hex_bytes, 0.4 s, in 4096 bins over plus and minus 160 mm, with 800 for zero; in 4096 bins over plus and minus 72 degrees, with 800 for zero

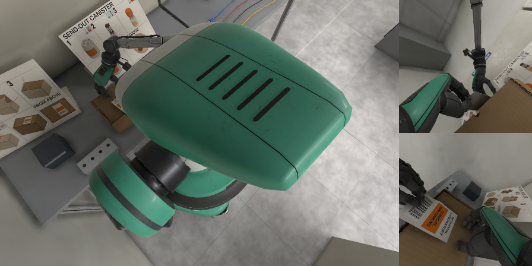R -381 834 492, 2 100 -3, -71 -1 -70, 36, tips 15 21 125, 21 73 126, 4 72 125, -13 73 122, -28 75 109. L -280 817 402, -88 22 43, 13 97 -22, 0, tips 16 -39 123, 21 -51 124, 4 -52 124, -13 -48 122, -28 -50 109. Base. Camera 1846, 2 94 33, 100 -2 0

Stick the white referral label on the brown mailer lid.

8047FF71E800800800BDB8088477FE8037B97FF7FC7787E68007C28008007C98007EB7777E4800800800FFF7F67F37FD8018127FD800800800800800800800800800800800800
